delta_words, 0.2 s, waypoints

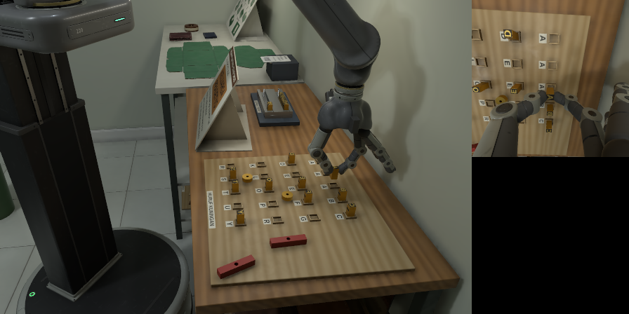R 237 484 745, 0 100 0, 100 0 10, 10, tips 0 -18 175, 30 118 163, 0 15 177, -30 118 163. Base. Camera 1372, 0 53 85, 100 0 0

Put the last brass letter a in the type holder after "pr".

R left 8 up 30 away 26 tipaway 0 close 10t500511496i500492506m500485494r500492506 B500500500
